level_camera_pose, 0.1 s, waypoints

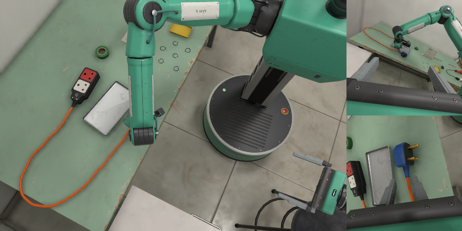R -120 1025 367, -19 83 53, 76 47 -45, 35. L 342 757 113, -87 24 44, 37 -27 89, 110. Camera 1097, 2 93 35, 100 -2 0
R470756342481583553576547455035 L585689278413524544537473589110

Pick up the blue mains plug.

R469765347481583552576546455035
